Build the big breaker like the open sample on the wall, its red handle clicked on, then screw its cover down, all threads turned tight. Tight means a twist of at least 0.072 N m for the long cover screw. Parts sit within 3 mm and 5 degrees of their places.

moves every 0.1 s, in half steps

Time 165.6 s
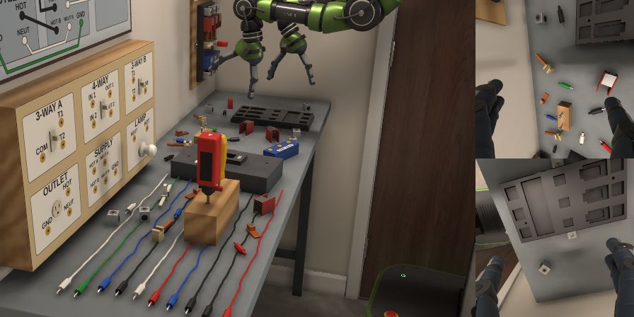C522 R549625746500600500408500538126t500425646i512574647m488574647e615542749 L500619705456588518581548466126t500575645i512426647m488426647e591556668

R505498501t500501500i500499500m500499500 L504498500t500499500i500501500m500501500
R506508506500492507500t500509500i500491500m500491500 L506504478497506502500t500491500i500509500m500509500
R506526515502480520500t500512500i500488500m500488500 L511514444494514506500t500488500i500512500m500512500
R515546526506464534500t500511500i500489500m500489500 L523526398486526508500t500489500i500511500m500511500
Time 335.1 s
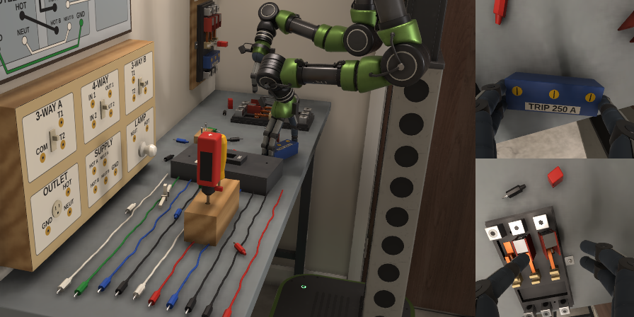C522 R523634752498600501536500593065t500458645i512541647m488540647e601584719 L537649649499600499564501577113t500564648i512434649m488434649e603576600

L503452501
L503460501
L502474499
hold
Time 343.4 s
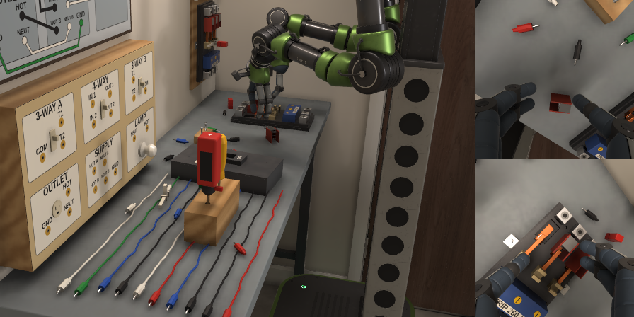C522 R526634729462593503438472573065t500458645i512541647m488540647e618581717 L518633672503600500461501592044t500530645i512470647m488468647e585581598

R511518437531398512500 L415506350497452502500t500495500i500510500m500512500
R511516440532398511500 L416506352496452500500t500495500i500505500m500506500
R510514443533398508500 L416506352496452500500t500499500i500501500m500502500
R508514444534398506500 L415506350496452500500t500492498i500505498m500504498
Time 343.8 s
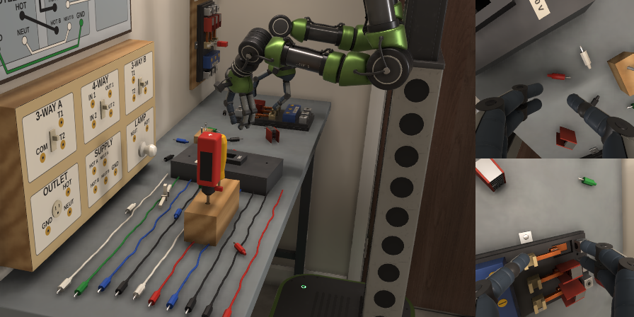C522 R527637719457590496412458521065t500458645i512541647m488540647e622580723 L504633648503600500437502578031t500525645i512477647m488476647e595580606

R508512444534398506500 L415508350497452499500t500498500i500502500m500502500
R507510445534398503500 L414508349497454499500t500493498i500506499m500507499
R508508444534398503500 L414508349497454499500t500502501i500499501m500500501
R508506444535398500500 L414508349496452500500t500502501
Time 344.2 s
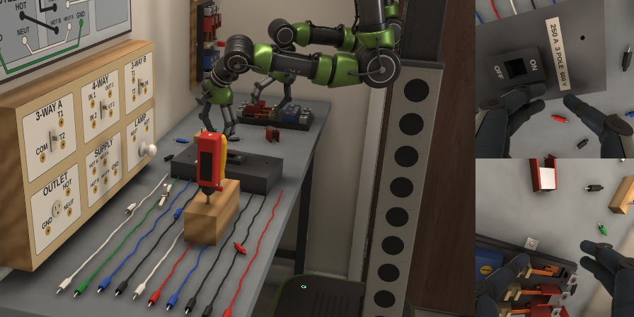C522 R528639710459591489418458460065t500458645i512541647m488540647e620581731 L491635624504600500419503559023t500520645i512480646m488480646e590582618

R508506444534398498500 L414510349496452500500i500498501
R508504444535398496500 L414512349496452500500m500499500
R507504442533398492500 L412512350496452500500
R507502442532398488500 L413516351495452499500
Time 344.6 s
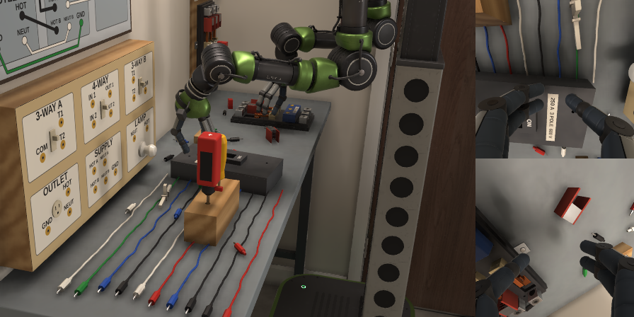C522 R530640700469594486455473415065t500458645i512541647m488540647e614582736 L477637599505600500406504534027t500523646i512478647m488479647e575584620

R508500439530398484500 L416520352495452499500
R510500438532400479500 L427526369497458499500
R510502436530402473500 L443536397497468499500
R511510440527414472500 L463534434498480501500
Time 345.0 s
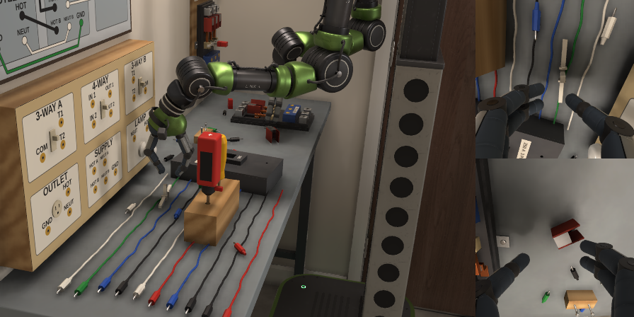C522 R531640690489599491507492401065t500458645i512541647m488540647e605583735 L465642579506600500401506512027t500523646i512479647m488479647e559584614

R510522450523432472500 L481524465
R508524467515456479500
R507518484
hold
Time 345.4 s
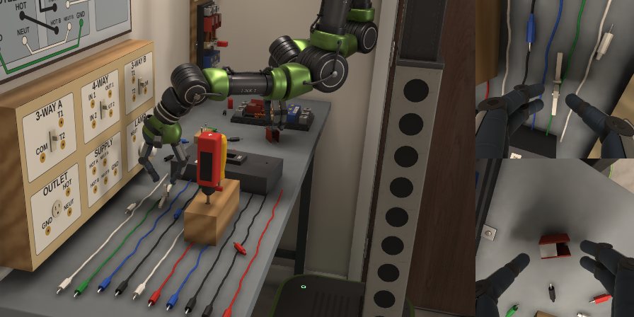C522 R532644685501600499531499405065t500458645i512541647m488540647e598585730 L463644576505600500401505510027t500523646i512479647m488479647e555584612

R503502501500498500500
hold
L501498502
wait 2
L502498503
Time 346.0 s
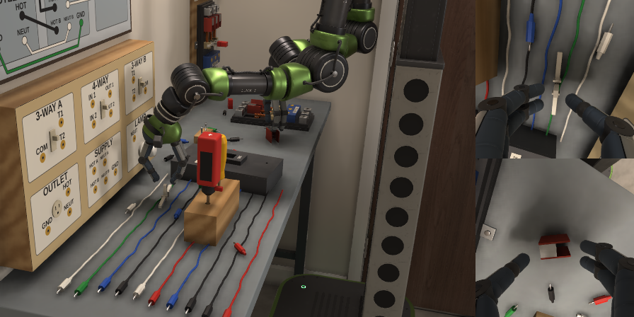C522 R532644685501600499532499405065t500458645i512541647m488540647e598585730 L463644576505600500401505510027t500523646i512479647m488479647e555584612

L500496504
hold
hold
hold
hold
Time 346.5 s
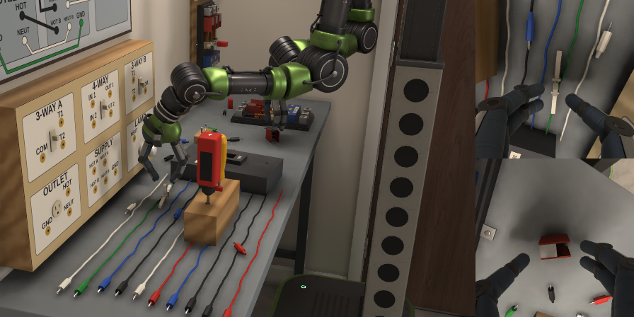C522 R532644685501600499532498405065t500458645i512541647m488540647e598585730 L463644576505600500401505510027t500523646i512479647m488479647e555584612

R503510501t500505500i500495500m500495500 L504512502t500495500i500505500m500505500
R503520501 L504524502
R503528501t500505500i500495500m500495500 L504536502t500495500i500506500m500505500
R503528501t500505500i500495500m500495500 L504536502t500495500i500506500m500505500
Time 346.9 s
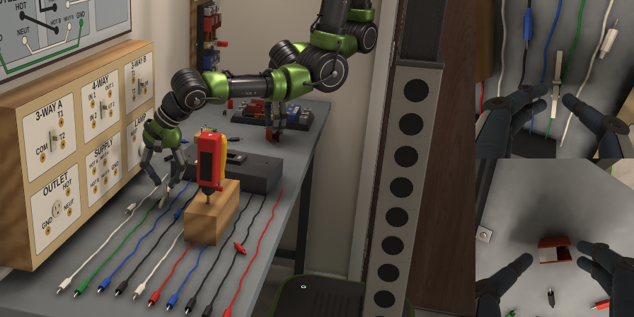C522 R532647685501600499532499405056t500463645i512536647m488536647e598585730 L463648577505600500401505510017t500518646i512484647m488483647e555584612

R502520499t500505500i500495500m500495500 L501526502t500495500i500506500m500505500
Rt500505500i500495500m500495500 Lt500495500i500506500m500505500
Rt500505500i500495500m500495500 L501502502t500495500i500506500m500505500
Rt500505500i500495500m500495500 Lt500495500i500506500m500505500
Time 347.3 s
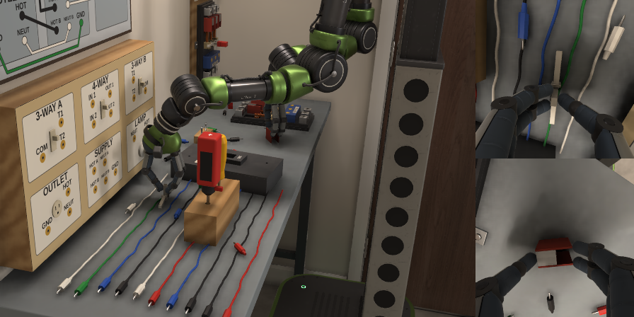C522 R532649684501600499532499405045t500469646i512531647m488530647e598585729 L463650577505600500401505510005t500512646i512490647m488489647e555584612

Rt500505500i500495500m500495500 Lt500495500i500506500m500505500
Rt500501500i500499500m500499500 Lt500499500i500502500m500506500
Rt500504499i500497499m500497499 Lt500497499i500503499m500502499
Rt500507498i500495498m500494498 Lt500494497i500505497m500504498
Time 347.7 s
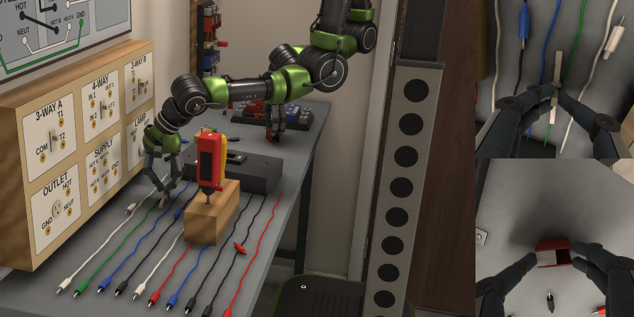C522 R532649684501600499532499405043t500470646i512529647m488529647e598585729 L463650577505600500401505510002t500511646i512492648m488491647e555584612

R501490502t500510497i500493498m500492498 Lt500491496i500506497m500505497
R501478502 L503496501t500493497i500505498m500504498
R503462501t500509498i500493499 L503488501t500494498m500506498
R503454501 L503476501t500494498
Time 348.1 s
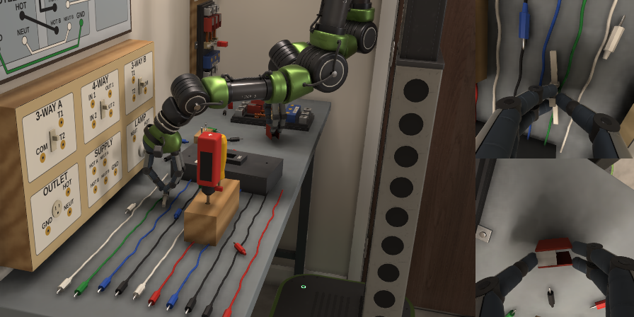C522 R532646684501600499532498405041t500471645i512529646m488529647e598585730 L463650577505600500401505510000t500509645i512495646m488491647e555584612

R503462501 L503462501m500507497
L503452501
L503460501
hold
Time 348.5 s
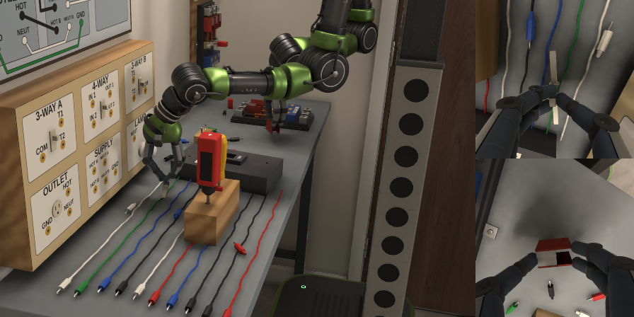C522 R532642684501600499532498405041t500471645i512529647m488529647e598585730 L463643577505600500401505510000t500509645i512495646m488491647e556584612

hold
R503498501
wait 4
R502500503
hold
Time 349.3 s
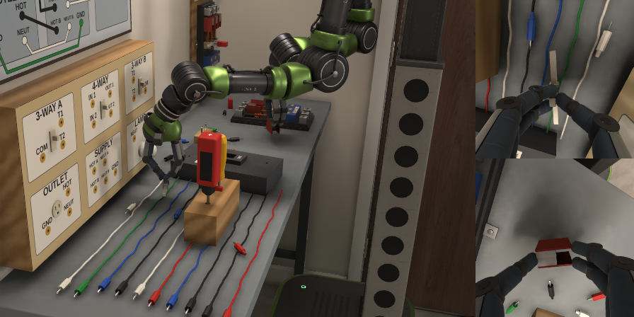C522 R532642685501600499532498405041t500471645i512529647m488529647e598585730 L463643577505600500401505510000t500509645i512495646m488491647e556584612

hold
hold
R501476509498494501500
R495456519497484502500
R483446550495464503500
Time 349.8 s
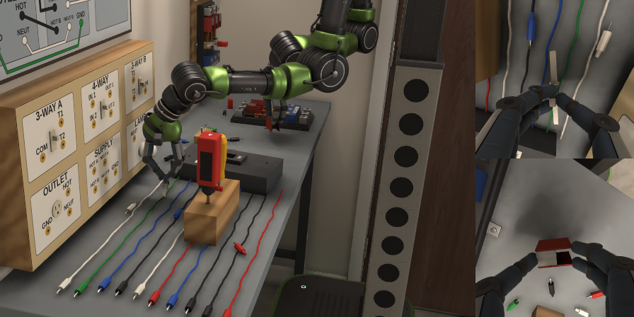C522 R532639686501600498535498406041t500471645i512529647m488529647e599584731 L463643577505600500401505510000t500509645i512495646m488491647e556584612

R473452579495444503500
R464464603498430501500
R460476612503424501500
R460486612505426501500 Li500502500m500507497
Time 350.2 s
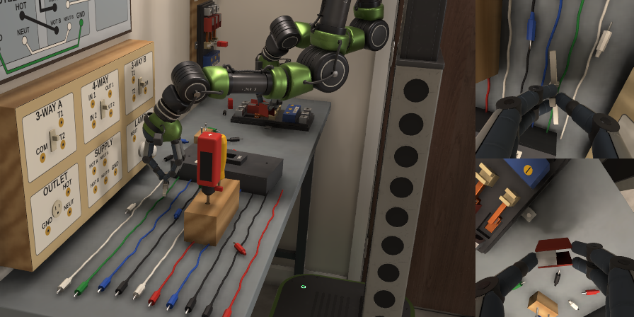C522 R526633700502600496564496424041t500471645i512529647m488529647e609583735 L463643577505600500401505510000t500509645i512495646m488491647e556584612

R463492606504430500500
R465496598504434500500
R467504592504438500500
R469518584504444500500
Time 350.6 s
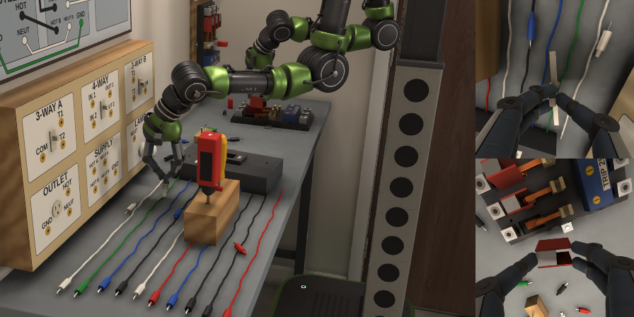C522 R520632716504600499589496454041t500471645i512529647m488529647e617582731 L463643577505600500401505510000t500509645i512495647m488491647e556584612

R473536576504452500500
R482552552503466501500
R492558530
R499544510
